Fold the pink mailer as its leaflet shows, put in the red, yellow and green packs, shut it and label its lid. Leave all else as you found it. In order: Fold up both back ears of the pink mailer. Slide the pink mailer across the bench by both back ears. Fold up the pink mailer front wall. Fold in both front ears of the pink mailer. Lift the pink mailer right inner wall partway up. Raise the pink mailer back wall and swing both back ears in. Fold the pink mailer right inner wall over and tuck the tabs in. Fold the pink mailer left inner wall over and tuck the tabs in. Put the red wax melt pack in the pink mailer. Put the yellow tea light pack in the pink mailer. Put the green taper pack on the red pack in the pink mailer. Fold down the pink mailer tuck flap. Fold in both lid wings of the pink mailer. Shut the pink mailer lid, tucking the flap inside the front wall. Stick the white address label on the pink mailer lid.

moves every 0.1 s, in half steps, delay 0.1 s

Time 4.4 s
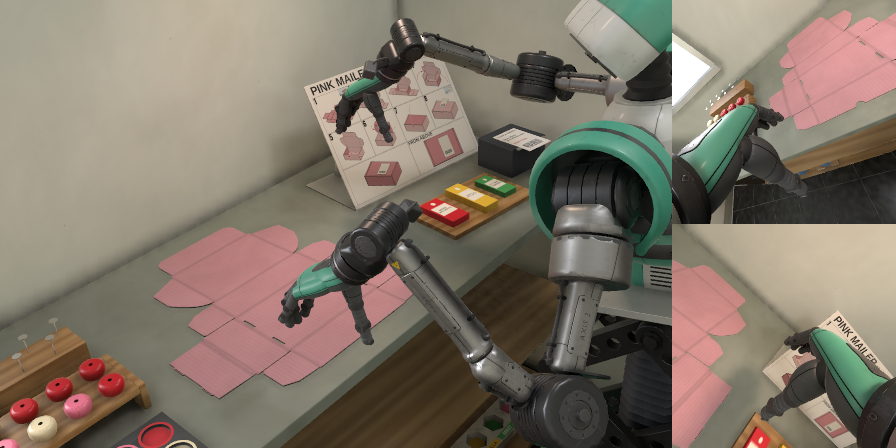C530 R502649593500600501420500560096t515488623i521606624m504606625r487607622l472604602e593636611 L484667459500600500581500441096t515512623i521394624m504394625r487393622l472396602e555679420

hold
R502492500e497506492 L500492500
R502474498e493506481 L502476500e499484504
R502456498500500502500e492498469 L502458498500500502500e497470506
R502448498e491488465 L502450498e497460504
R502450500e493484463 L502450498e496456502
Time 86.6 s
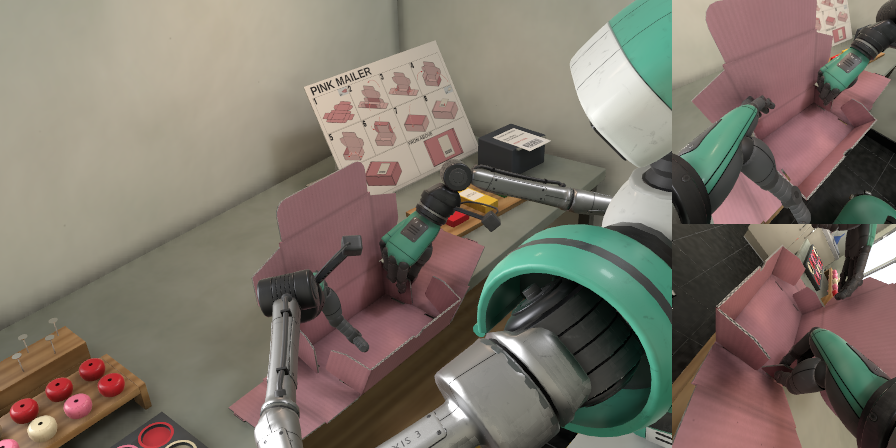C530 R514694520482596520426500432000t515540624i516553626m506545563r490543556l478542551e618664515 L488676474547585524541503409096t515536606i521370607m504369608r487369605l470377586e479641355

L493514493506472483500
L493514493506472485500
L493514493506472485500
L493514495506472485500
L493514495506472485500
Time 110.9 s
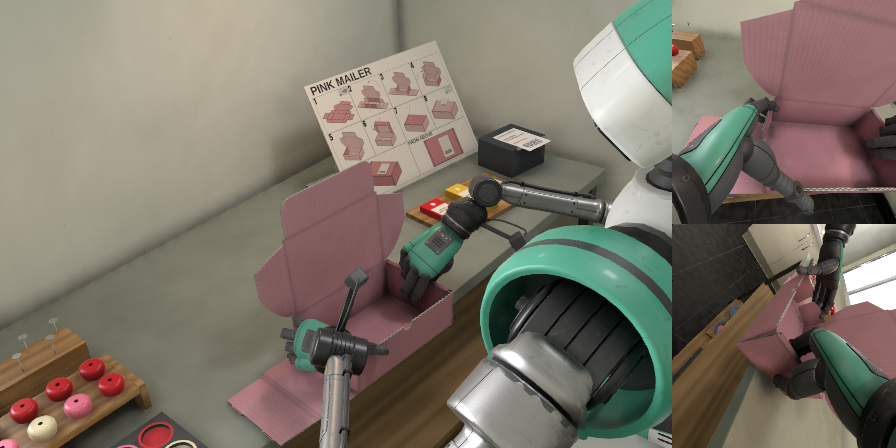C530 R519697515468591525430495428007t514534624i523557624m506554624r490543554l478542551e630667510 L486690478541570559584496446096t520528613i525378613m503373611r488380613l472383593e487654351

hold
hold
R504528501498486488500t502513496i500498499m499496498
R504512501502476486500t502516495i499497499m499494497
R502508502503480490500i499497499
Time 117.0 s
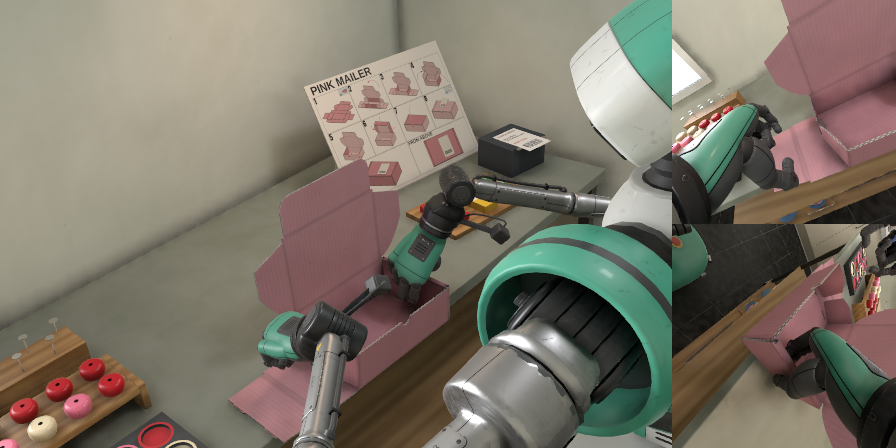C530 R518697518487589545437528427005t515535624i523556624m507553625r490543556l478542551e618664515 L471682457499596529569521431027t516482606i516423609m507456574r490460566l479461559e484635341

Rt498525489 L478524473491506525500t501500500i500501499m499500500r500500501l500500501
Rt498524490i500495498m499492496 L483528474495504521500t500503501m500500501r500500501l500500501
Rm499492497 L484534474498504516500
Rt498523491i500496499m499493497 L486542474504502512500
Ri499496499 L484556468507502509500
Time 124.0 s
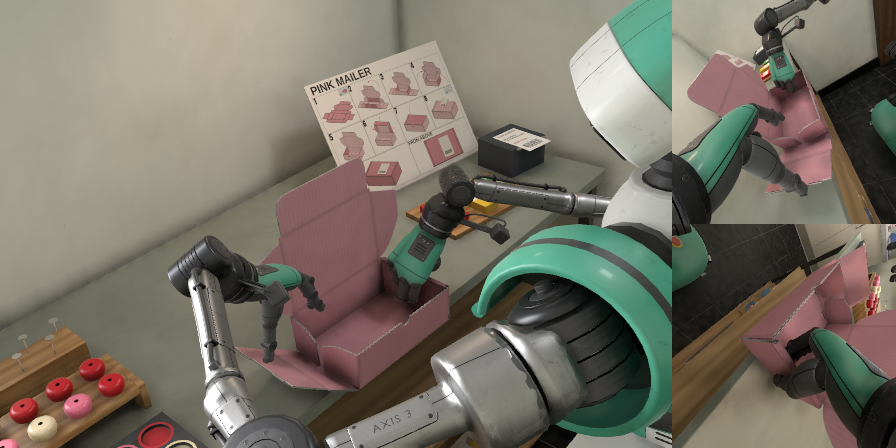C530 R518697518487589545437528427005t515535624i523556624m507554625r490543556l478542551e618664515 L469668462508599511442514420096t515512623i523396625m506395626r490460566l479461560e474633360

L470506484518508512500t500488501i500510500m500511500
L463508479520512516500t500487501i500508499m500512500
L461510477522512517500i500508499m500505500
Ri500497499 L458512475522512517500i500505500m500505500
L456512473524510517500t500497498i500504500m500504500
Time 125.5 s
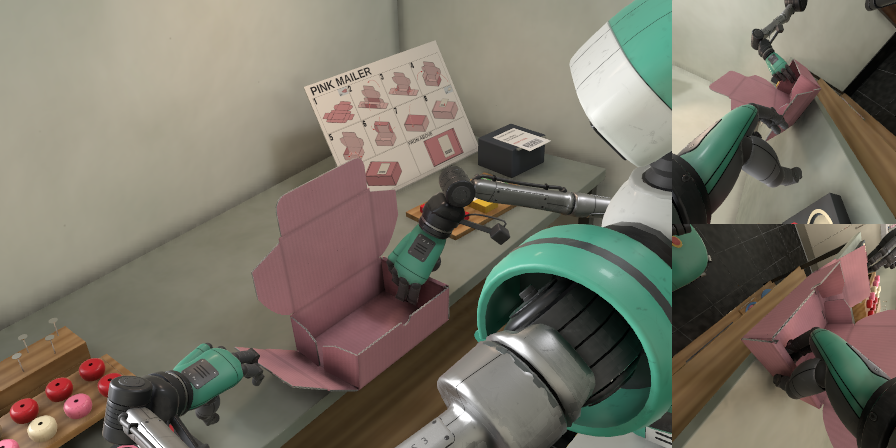C530 R518697518487589545437528427005t515535624i523556624m507554625r490543556l478542551e618664515 L446687447500585553429537440063t515493624i524414625m506414625r490460566l478461560e480638349

hold
hold
L516494516502500498500
L534486532505502495500
L539476537507504493500
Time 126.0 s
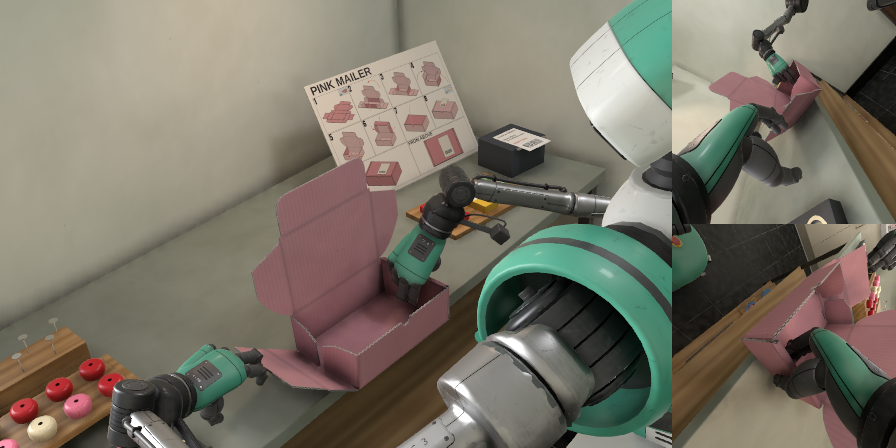C530 R518697518487589545437528427005t515535624i523556624m507554625r490543556l478542551e618664515 L448687449502584554429539441064t515493624i524414625m506414625r490460566l478461560e480639350

L537468536509504493500
L539472539509506491500m501498501
Rt499523490 L542478545511506489500t500502500i500497500m501495501
L542484547515508488500m501495501
L542492547516510486500e500524528
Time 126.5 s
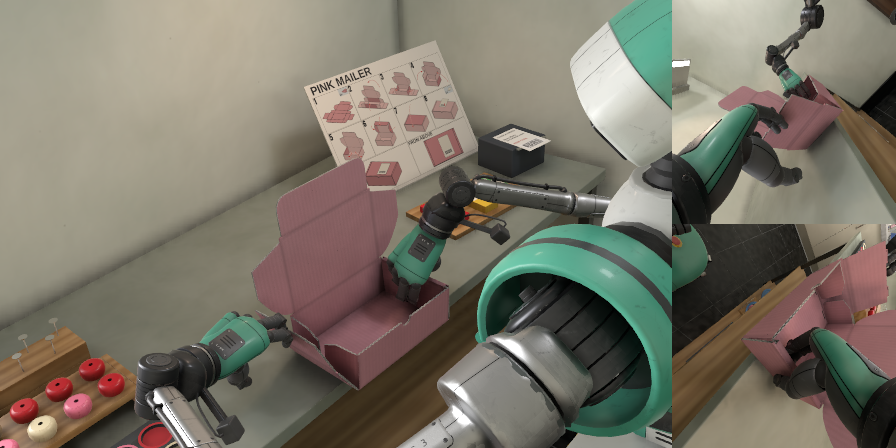C530 R518697518487589545437528427005t515535624i523556624m507554625r490543556l478542551e618664515 L458679460511578562431551449066t515494624i524413625m506412625r490460566l478461560e480642352

L542498547518510486500
Rt499524490i499496499m499493497 L540500547518510486500
Rt499525490m499492497 L540506545516510486500
Ri499495499 L540510543515508488500t500498500i500502500m500502500e515546538
L538512541511504491500t500496500
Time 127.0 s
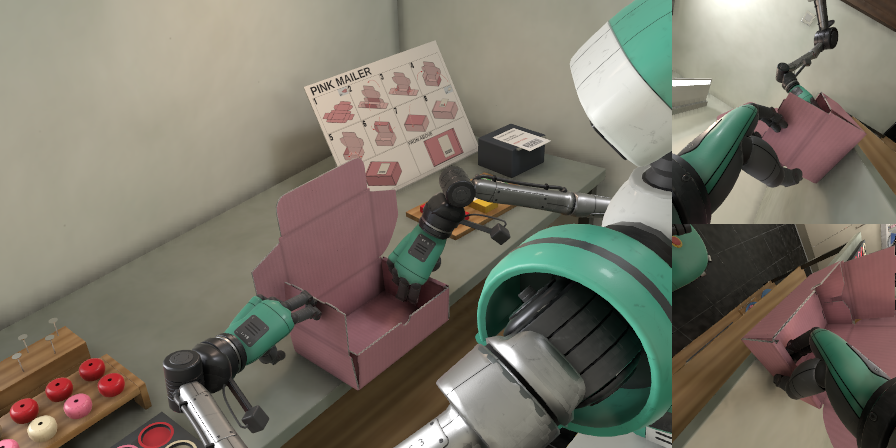C530 R518697518487589545437528427005t515535624i523556624m506554625r490543556l478542551e618664515 L469679472526565571434566464068t515494624i523412625m507410626r490460566l478461560e481650361

L537514538505502495500t500488500i500505500m499505499r500499498l501500498
Rt499523490i500497498m499493497 L535514534498498502500t501480499i500509500m499509499r500500497l501500497
Rt499522491i500497499m499494497 L534518530489494509500t499500500i500501500m500502500r500500501l501500500
Rt499521492i500498499m500495498 L529520522480490517500t500507500m500501500r500500502l500500502
Rt500523490i500497499m500494497 L522520515475488521500l500500502
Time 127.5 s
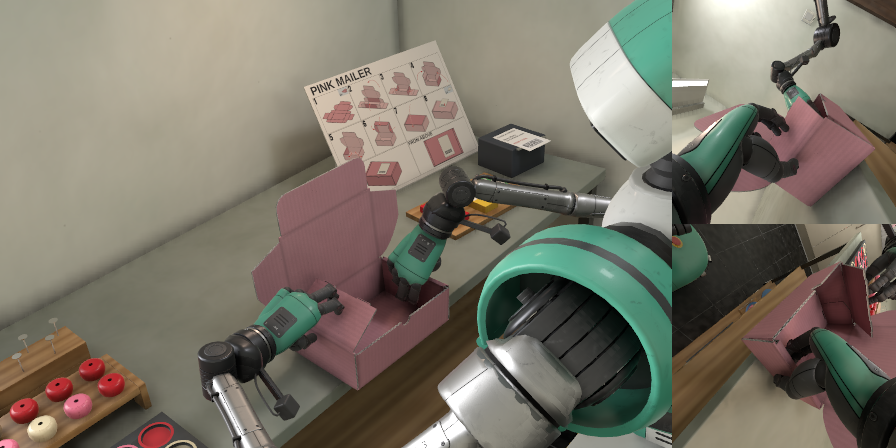C530 R518697518487589545437528427005t514535624i523556624m506553625r490543556l478542551e618664515 L478683480525566571434565462050t515483624i523419625m506417625r490460565l479461558e484656366

Rt500524490i499495499m500493497 L520518512473486524500t500504500i500497500
L517516508475486521500i501498500
Rt500526489i499494498m499492496 L511510505484490514500
Rt500525490 L502504502
Rt500524490i499495498m499492497
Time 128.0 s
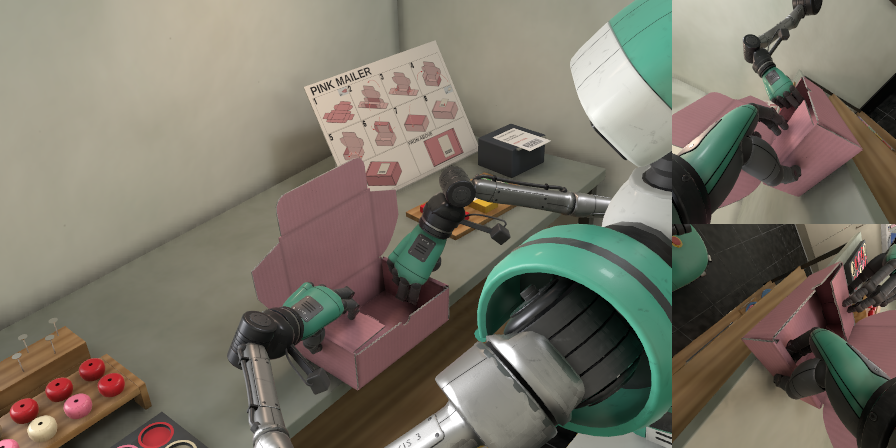C530 R518697518487589545437528427005t514535624i523556624m506554625r490543556l478542551e618664515 L482687482506581558430545445059t515490624i524415625m506417625r490460566l479461560e481650363

Rm500493497
Lt500499500
L502504502493498507500t500495500i500506500m500505500
L504510503484496516500e485472506
L506512503477494521500t500496500m500505500
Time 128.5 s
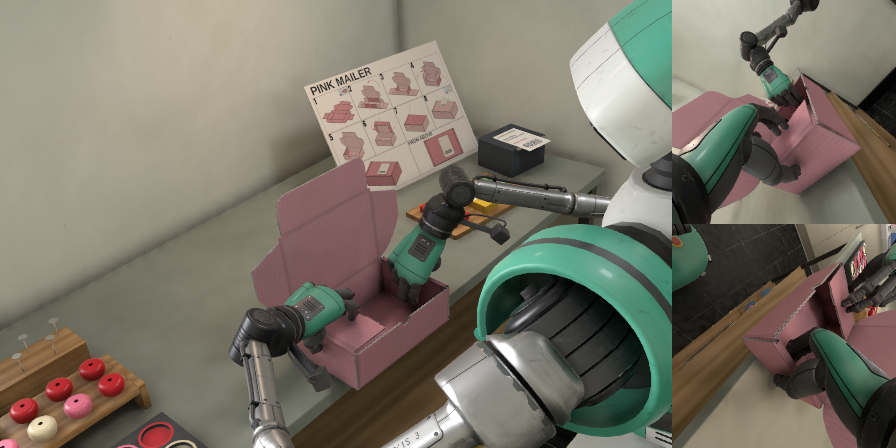C530 R518697518487589545437528427005t515535624i523556624m506554625r490543556l478542551e618664515 L482687482503583555429541443055t515487625i524416625m506419625r490460566l479461560e480649363

L504514503475494523500t500501500i500506500
L504516501475494523500i499500500m500505500
L502514502475494523500i500499500
L502516500475494525500i500498500m500505500
L502516500475492525500t501492499i500504500m500503499r500500499
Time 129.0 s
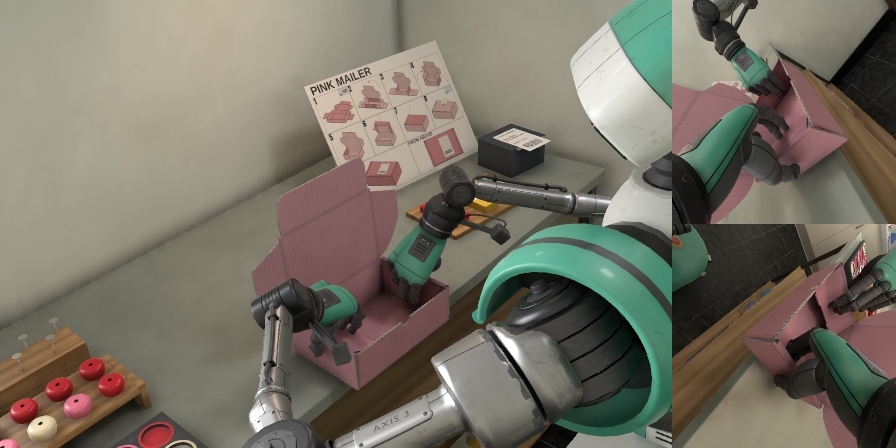C530 R518697518487588545437528427005t515535624i523557624m506554625r490543556l478542551e618664515 L482691482483592536427513433051t515488625i524418625m506425625r490460566l479461560e476642367

L500516500475490525500r500500498l500500498
L498516500477490523500
L498514498479490523500r500500498
L496512497482490520500l500500499
L494506497488492516500
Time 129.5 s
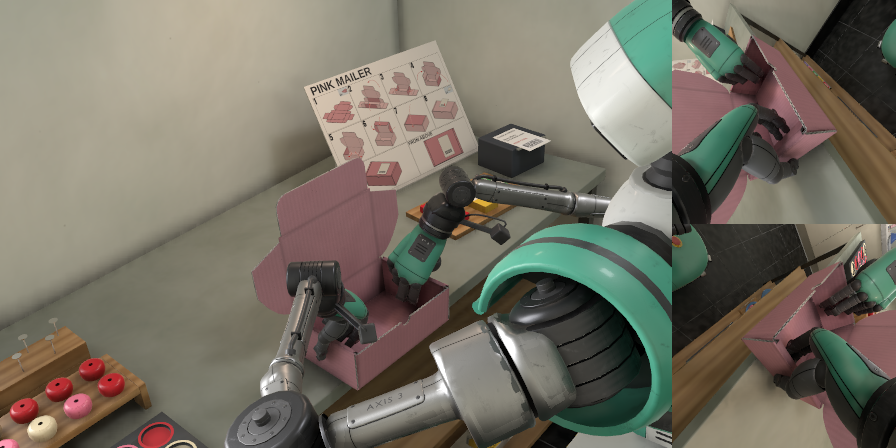C530 R518697518487589545437528427005t515535624i523557624m507554625r490543556l478542551e618664515 L482695481462591515433483428040t516480624i523422625m506427624r490460564l478461558e474640375

L493504495491494509500
L491502493495496505500
L489500493496498502500
L491500495496498502500
Lm500502500
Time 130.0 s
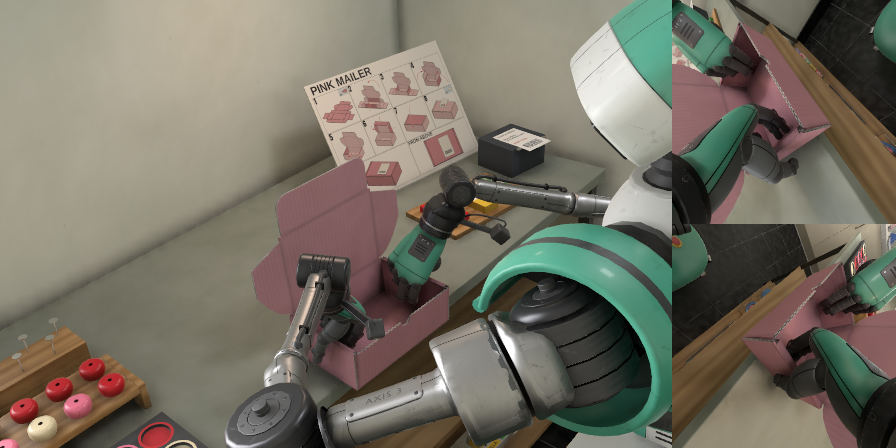C530 R518697518487589545437528427005t515535624i523557624m507554625r490543556l478542551e618664515 L480695480455589507437475426041t516480624i523422625m506425625r490460563l478461557e474639377

hold
hold
L498500500502502498500
L498500498507504493500
L496500497509506491500
L496500497511506489500
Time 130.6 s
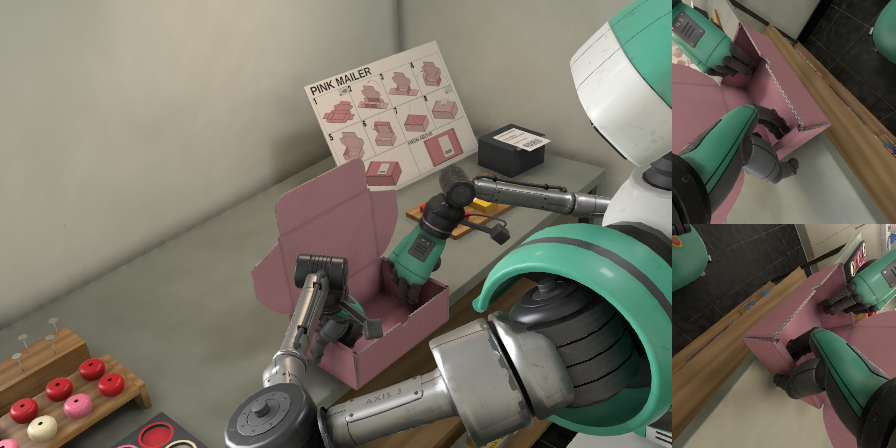C530 R518697518487589545437528427005t515535624i523557624m507554625r490543556l478542551e618664515 L480695480457590509436477427041t516480624i523422625m506425625r490460563l478461557e474639376

L498500498511506489500t500497500i500504500m500506499
L498498498511506489500
L498498498509506491500t500497500i500504500m500506499
L496498497509506491500t500497500i500504500m500506500e500494484
L498500496511506489500t500497500
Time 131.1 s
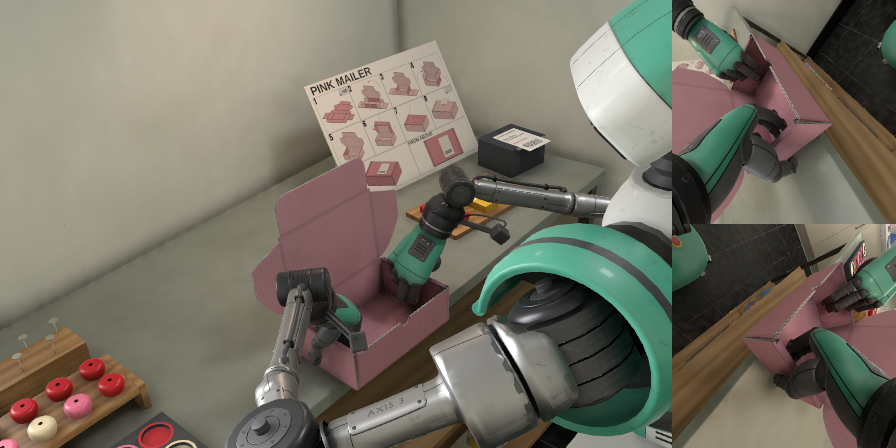C530 R518697518487589545437528427005t515535624i523557624m507554625r490543556l478542551e618664515 L480695479465592518431488429036t516477624i524424625m506428625r490460563l478461557e474640371

L496498497511506489500t500497500i500504500m500506499
L496500497511506489500t500497499i500504499m500506498
L496498499511506489500t500496499i500505499m500507498r500500499
L498498498507504491500t500495499i499505499m500508498l501499499
Lt500495499i499505499r500499499
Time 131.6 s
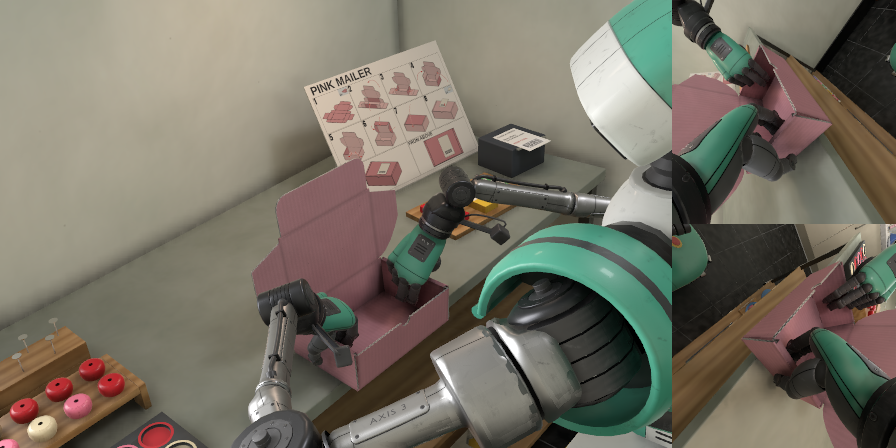C530 R518697518487589545437527427005t515535624i523557624m507554625r490543556l478542551e618664515 L479695479475593528427501432029t516473623i524428625m506430625r490460563l478461557e475640368

Rt500524490m499491497 Lt500495499i499505499m500507498r500499499
Lt500495499i500506499m499508498l500500499
Lt500495499i500506499m499509497r500500499
Lt500494499i500507499m499509497
Lt500493499i499507499m500510497
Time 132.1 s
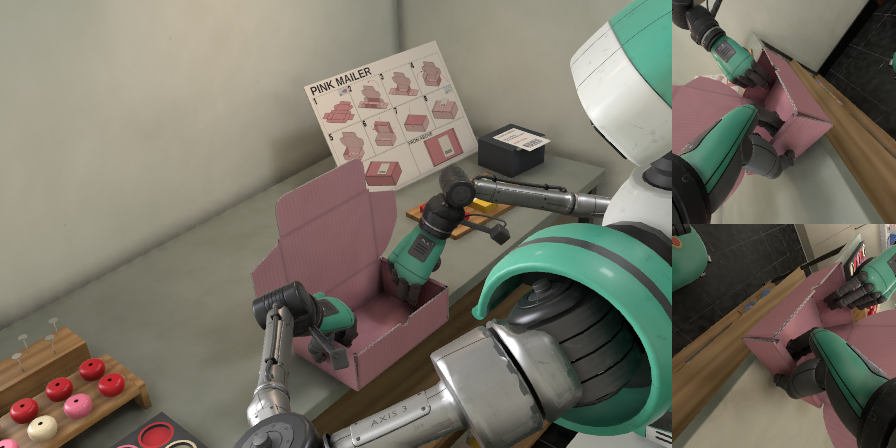C530 R518697518487589544437527427005t514536624i523557624m506554625r490543556l478542551e618664515 L479695479478593530426504433018t516466622i523432625m506434625r490459562l479460556e475640367

Lt501492498i499508499m500511497r500500499
Rt500522491m499492496 Lt501490497i499509498m500512496l500500499
Lt501488496i499510498m499513496
Lt501487495i499510497m499513495r500499499
Rt501523490i500494498 Lt501486495i499510497
Rt501524490i499493498m500491497 Lt501485494i499511497m500513494
Lt501484494m500514494r500500499l500499499
Rt501525489m500491496 Lt502483494i499512497
Lt502482493m499515494
Rt501523490 Lt502481492i498513496m499515493
Lt502479492m499516493r499499499
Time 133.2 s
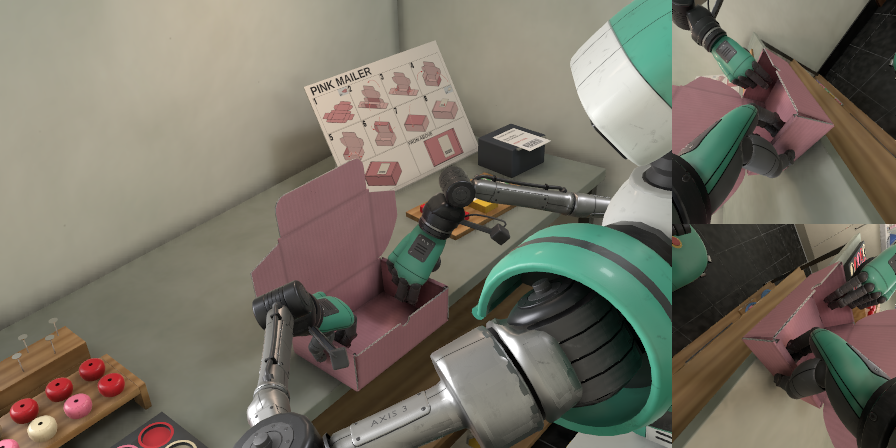C530 R518697518487589544437527427005t514536624i523557625m506554625r490543556l478542551e618664515 L479695479478593530426505433016t516465622i524434625m507436626r490459559l478459554e475640367

hold
Lt502478491i498514496m499517493l501500499
Lt502477490i498515495m498518492r500500499
hold
Lt503475489i498516495
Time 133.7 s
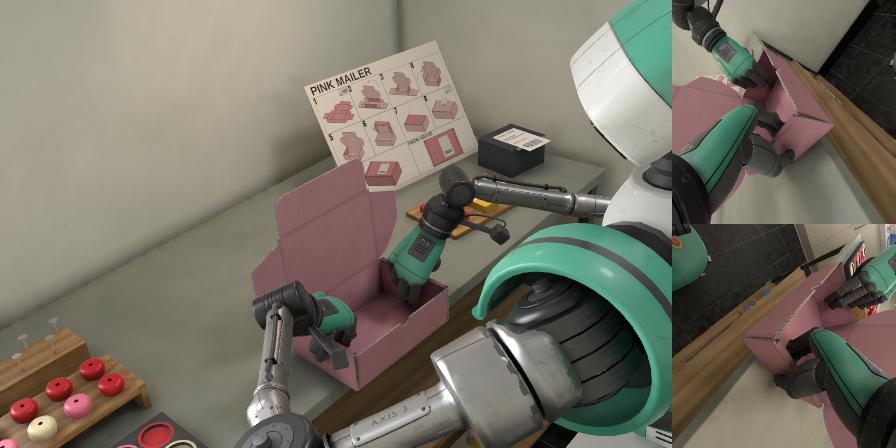C530 R518697518487589544437527427005t515536624i523557625m506554625r490543556l478542551e618664515 L479695479478593530426505433015t516465622i523434625m506436626r490458558l479459553e475640367

Lt503474488m500519491l500500499
hold
Lt504472486i499517494r500499499
Lm499520490l500499499
Lt504471485i498516494
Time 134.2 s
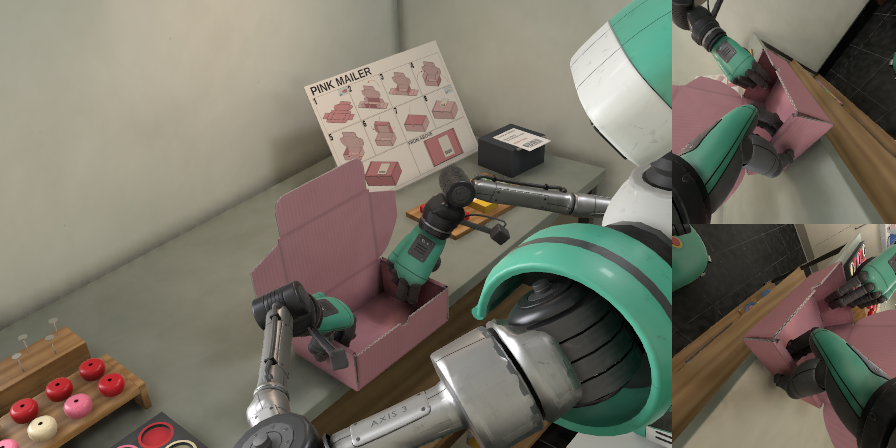C530 R518697518487589544437527427005t515536624i523557625m506554625r490543556l478542551e618664515 L479695479478593530426504433012t516464622i523436625m506438625r490457557l478459552e475640367

Lt504469484i497517494m499521490r500500499
Rt500522491
hold
Lt505470484i499513495m501518491
hold
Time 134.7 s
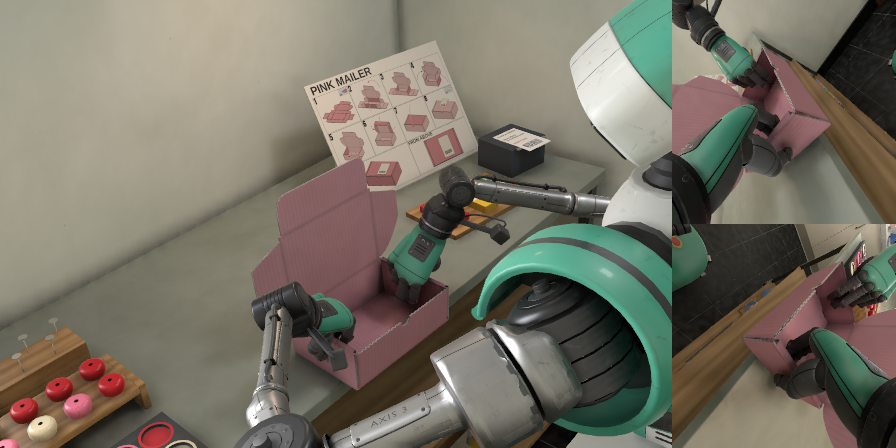C530 R518697518487589545437528427005t514535624i523557624m506554625r490543556l478542551e618664515 L479695479478593530426504433003t515460621i522442623m503442624r490457556l478458551e475640367

hold
Lt503471485i499512496m496517492r500499499
Lt501478489i499508497m495513494l500500499
L500500500t501479491i499507498m495512495
Lt501478490i498508497m497513494
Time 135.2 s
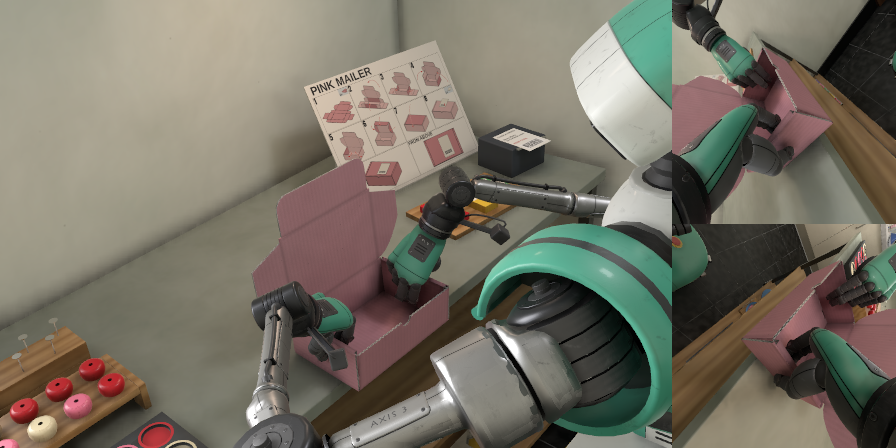C530 R518697518487589545437528427005t514535624i523557624m506554625r490543556l478542551e618664515 L479695479478593530426504433003t517461621i523442624m507442625r490457556l478458551e475640367

Lt503474487i498510496m499516492
Lt504471484i498513495m499518490
Lt504469483m499519490
Lt504469484i498515495m499520490
L500508500t502476489i498511496m497516492r500500499
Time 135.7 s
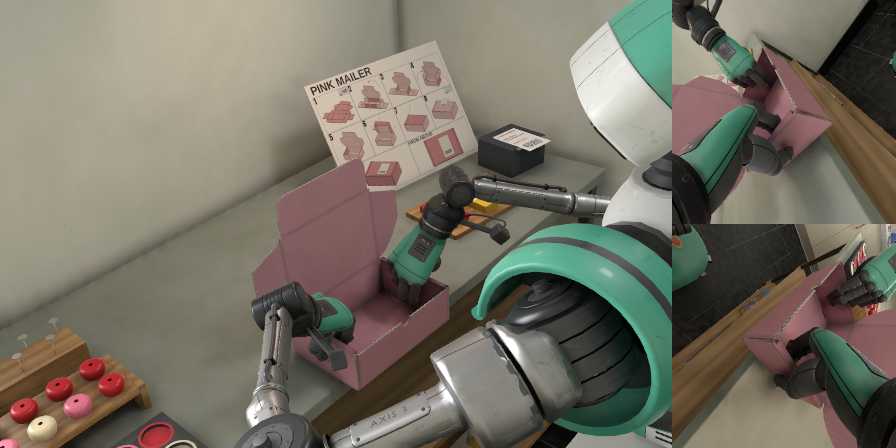C530 R518697518487589545437528427005t514535624i523557624m506554625r490543556l478542551e618664515 L479695479478593530426504433003t517460622i523442624m508442625r490456556l478458550e475640367

L500518500t501484494i499506498m498512495r500499498l500499499
L500528500t500490497i499502499m498509497r500499499
L500538500t500490497m498508497l501500500
L498544500t501491497i500501500m499507497r500501501
L496548499t502492497i500503499
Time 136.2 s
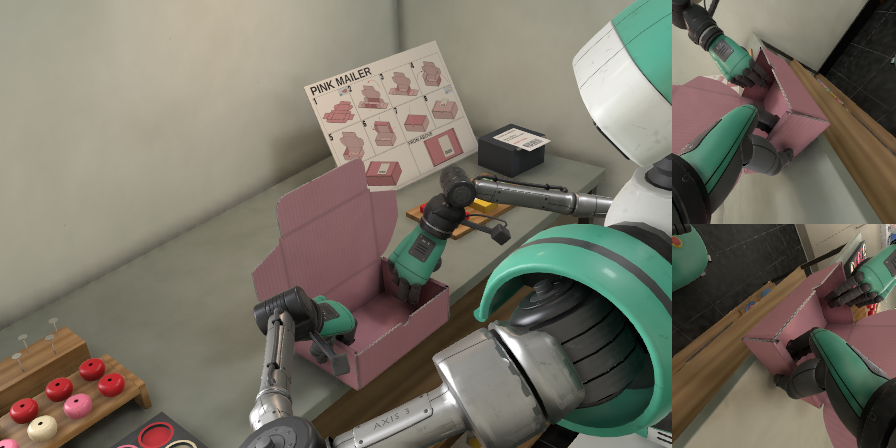C530 R518697518487588545437528427005t514535624i523557624m506554625r490543556l478542551e618663515 L479697479477592532426505433005t515463623i523442624m506444625r490456554l478458550e476641367

L496548499t501493498i500502500m500506498l500500501
Lt501493498m500505498
L496548497t501493499
Rm500492497 Lm500504499
Lt501493498i500500499
hold
Rt500521492 L495546495
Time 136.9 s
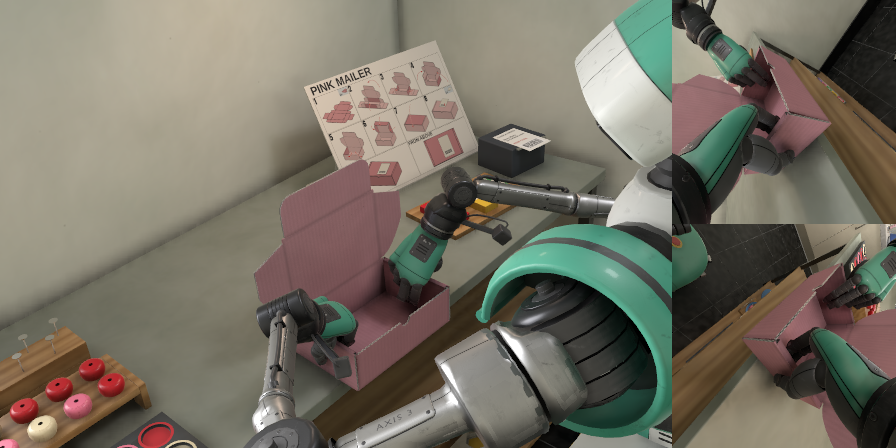C530 R519697518487588545437527427005t514535624i523557625m506554625r490543556l478542551e618664515 L479697480476591533426505433006t515465624i523444624m507445625r490457553l478458550e476642367

Ri500494498 L495534495490510499500t501487496i500503500m499506497
Rt500520492 L495518495486522502500t502485495i499503499m499507497
Ri499495498m499493497 L498514496488520502500i499504499
Lt501486495i499505498
L498512496m500508497
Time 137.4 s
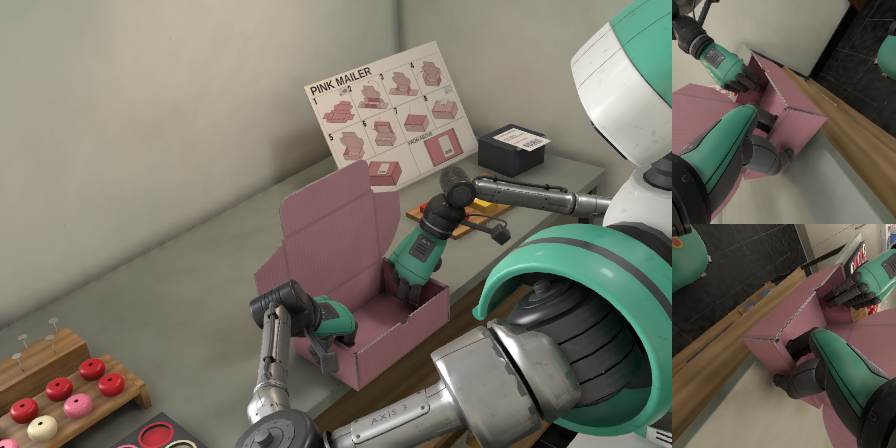C530 R518697518487589544437528427005t515535624i523557624m506554625r490543556l478542551e618664515 L479697479477592531419500442005t516463623i523443624m506445625r490457554l478458551e475641370

Rt500522491i499494498
Rt500523490i499493497m500492496 L498512498
R502502504493500505500 L496506501498498498500
R506498503482500514500 L495500505500496498500
R510496503472498520500t500524489i499492497m499490495 L482498518500494498500
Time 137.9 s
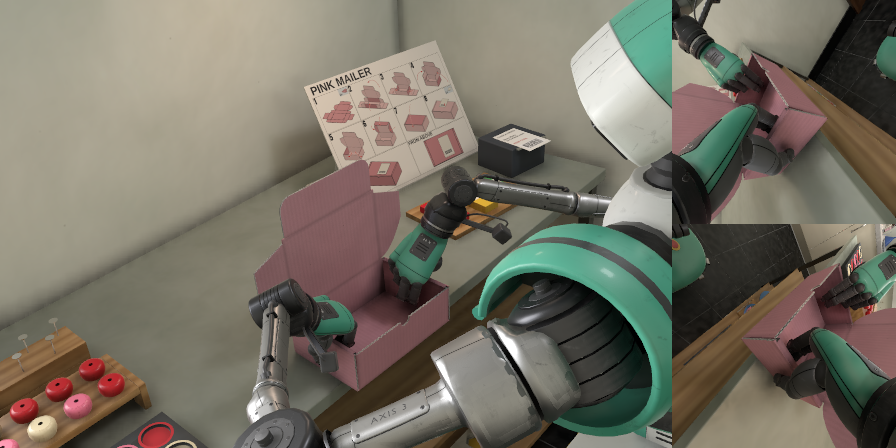C530 R518697518484590541437523426005t515536624i523557624m507554625r490543556l478542551e619664515 L479697479478593531419500441005t516463623i523443624m507445625r490457555l478458551e475641370

R511494505471498522500t500525489i499491497m499489495 L468498534500494498500
R500494512478498517500i498489496m498488494 L459498542
R487496522487498510500 L455500542500496500500e496498549
R474498530t499522491 L453502540i500503499m498510495
R464500537498498502500m501489495 L453502538500494500500
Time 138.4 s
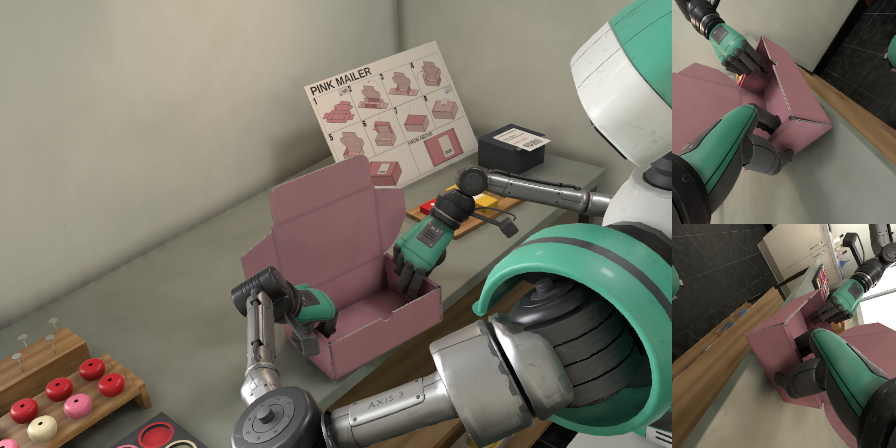C530 R517696520471593523437500423004t515538623i523560625m504555626r490544556l478542551e625665513 L471696489478593530421501438005t515464623i523444624m507443626r490457556l478458551e475642379

R461500543498496500500 L465502525
R461500543
R461498543500496500500t498519492m499489494
R459498542t498518493i499489496 L496502499
R471498528t498517493i499491496m499490494
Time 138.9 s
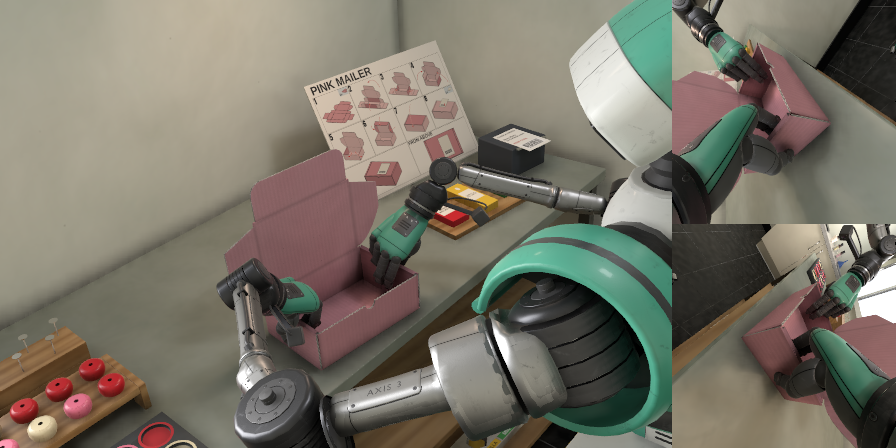C530 R507696531470593522439499421004t515537624i523558625m507555626r490543556l478542551e612663515 L466697493478593529422501437005t515463623i524443624m506444625r490457555l478458551e475642385

R487500512t498516494i499493497m499490495
Ri499494498m499491496
Rt499517493m499490495
Rt499515495m499491496 Lt501488496m500508496
R504496498502510500500t499506498i499497499m500496498 L502498500500494502500t500495499i500502500m500503499
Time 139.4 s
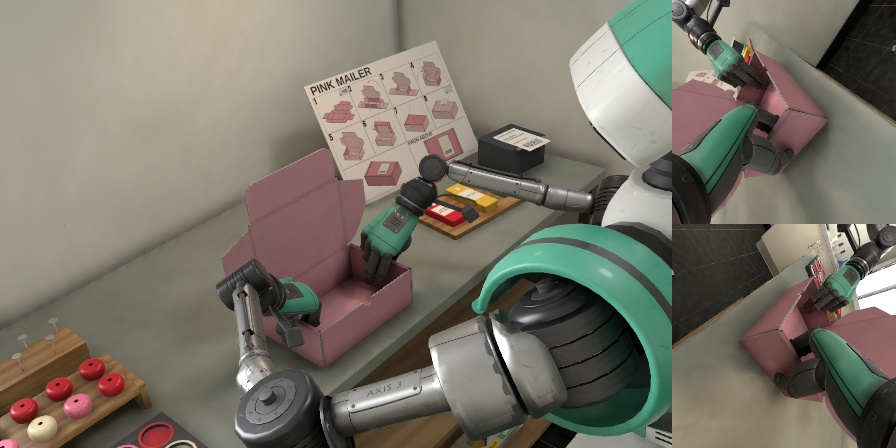C530 R504696533470593522439499421005t514537624i524558625m506555626r490543556l478542551e607662515 L465697493477593529423501437005t515463623i524443624m506444625r490457555l478458551e475642385

R505492493502524498500t500499500i500500499m500501500 L502494502499486504500t500501500i500499500m500499500
R505492493502522498500t500499500i500501500 L502492502498488502500t500501500
Rt500498500i500502500m500501500 Lt500502500i500498500m500499500
Rt500498500i500503500m500502499 Lt500502500i500497500m500498500
Rt500496500i500505500m500504499 L500500500t500504499i500495500m500495499
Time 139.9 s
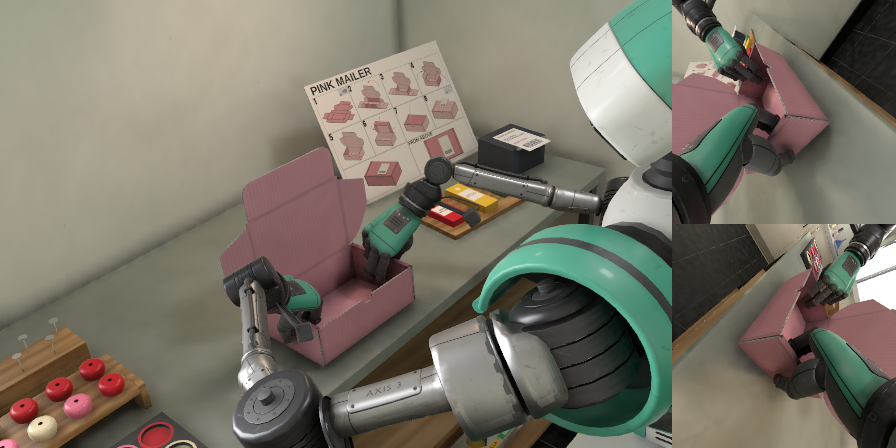C530 R505695532474593527430501429009t514534624i524559625m506558627r490543556l478542551e610663515 L466696493474593527427500431009t515466624i524441624m506442626r490457555l478458551e475641384

Rt500491500i500511501m500513499r500498504l500499501 Lt500510500i500489500m500487499r500503503l500501501
R500498500t501486500i500516501m500516499r500499503l501498505 L502498500t500511501i500489501m500487500r500502506l501502503
R500474500t501483500i500518500m500518499r500498507l501499504 L502474500r500501505l501501505
R500444500t501482500i500518500m500517500 L500444500r500500503l501501503
R504424501500502500500t500482500i500518500m500517500r500500504l501498503 L498426496t500502500r500499504l501502503
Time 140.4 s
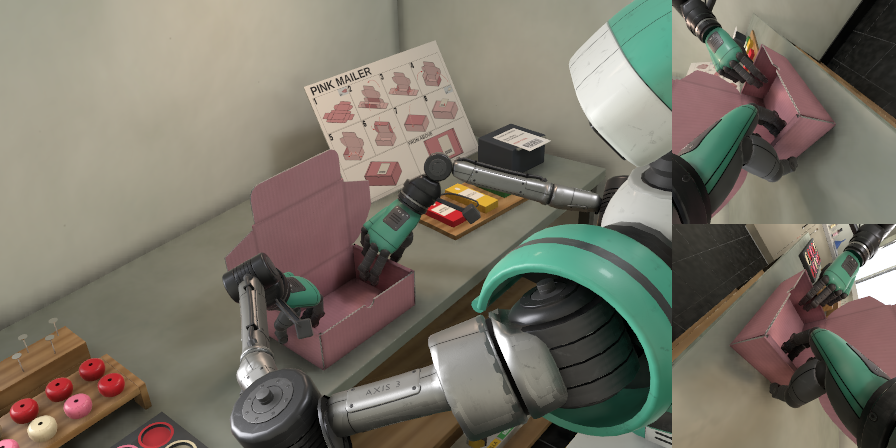C530 R505691532474593527430501429046t515517624i524579625m506578625r490541562l478540555e610662515 L466692493474593527427500432034t515477624i524428625m506428625r490459561l478459555e474641384

R508420503498502498500i500510500r500500502l501498503 L497424492500498500500l501502503
R526430511491500493500i500503500r500500502 L491430477504498498500r500500502
R545442522484500486500 L480440458505498493500r500500502l500500502e492474455
R565452534479502481500l500501501 L470448437509496489500r500501501
R576456539477502477500 L464450424512496486500r500501501l500500501
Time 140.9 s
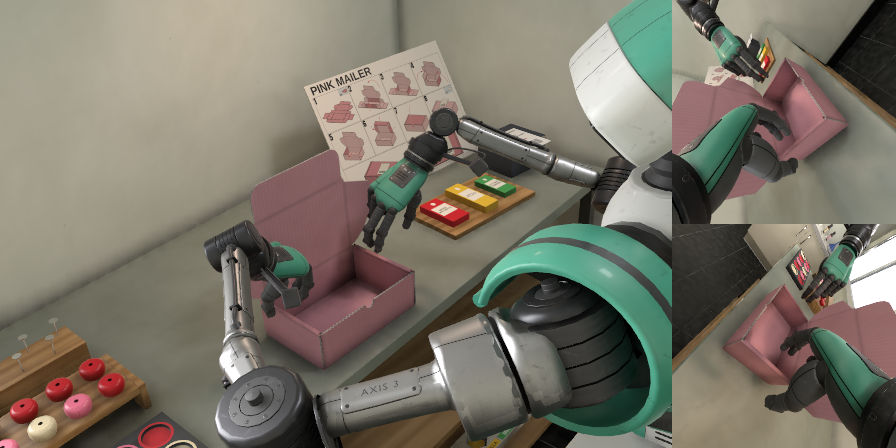C530 R512674535481596520429500429074t515502624i524591626m506592625r490541566l479538558e610656520 L462675487476593529428504430036t515478624i524428625m506427625r490459565l479461558e472635378

R556470527482502482500 L461452414512496486500r500501501l500500501
R526488511l500500501 L461452416513496488500
Rl500500501 L472468443509496491500
L489488475
hold
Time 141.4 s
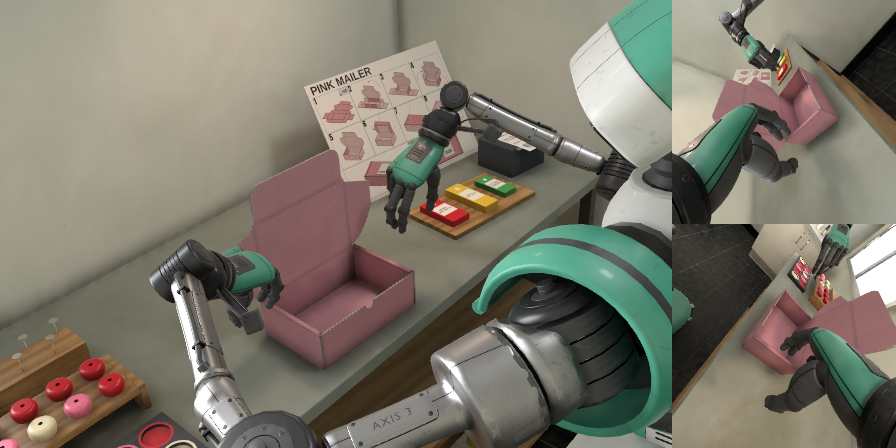C530 R522669539490599510428500430074t515502624i524591626m506592625r490541566l479539559e612651523 L454664469484591538432518429036t515479624i524428625m506427625r490460566l479461559e474631359

R500500502
L500500502
hold
hold
R502498498
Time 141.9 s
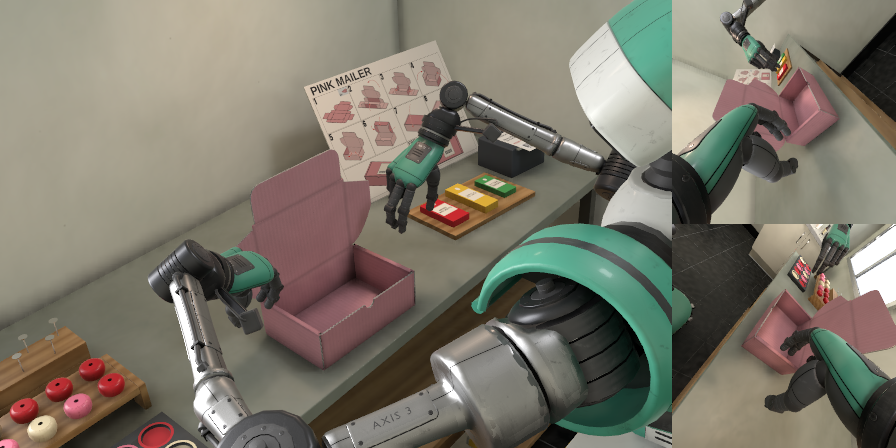C530 R522669540490599510428500430074t515502624i524591626m506592625r490541566l479539560e612651523 L454664469484591538432518429036t515479624i524428625m506427625r490460566l479461559e474631359

R504498498
hold
hold
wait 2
R504498498 B501499502
R507498495500502500500 L502500498500502500500 B503496504
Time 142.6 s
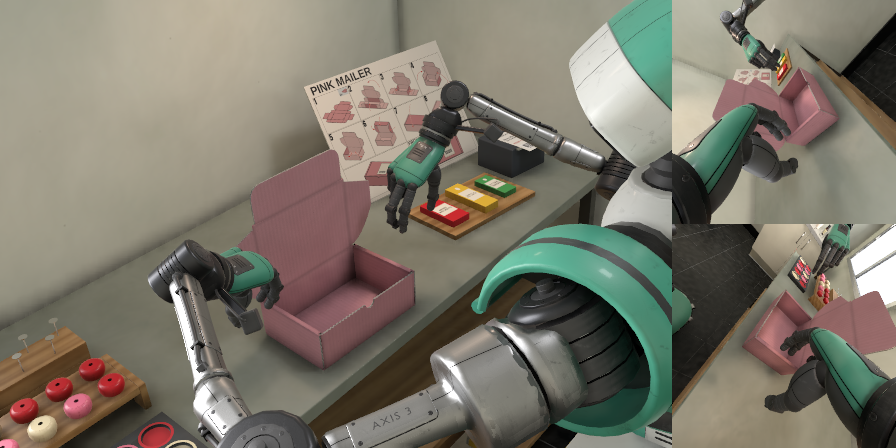C530 R522669539490599510428500430074t515502624i524591626m506592625r490541566l479539560e612651523 L454664469484591538432517429036t515479624i524428625m506427625r490460566l479461559e474631359

R509500493 L504500498500504500500 B504494507
R513502490500504500500 L506500499 B506492509
R517500488500504500500 L506500499500504500500 B507491511
R518498486500506500500 L506500497500506500500 B508489512
R518500484498506500500 L506500497500506500500 B508488513
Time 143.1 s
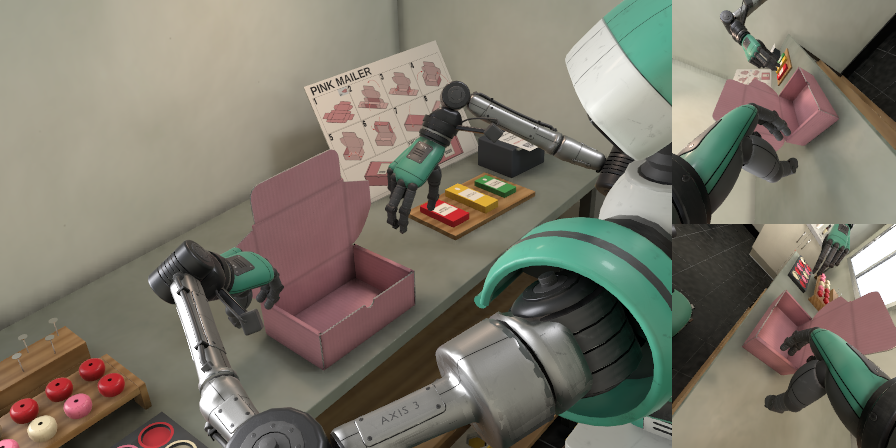C530 R522669539490599510429500430074t515502624i524591626m506592625r490541566l479539560e613652528 L454664469484591538432518429036t515479624i524428625m506427625r490460566l479461559e476631360

R520500481498506500500 L507498495500506500500 B509488514
R522498483500506500500 L507498495500506500500 B509488514
R520498481 L505500495500506500500 B510487514
R518500482500504498500 L505500495 B509487514
R518500484498506498500 L505498495500504500500 B508489514
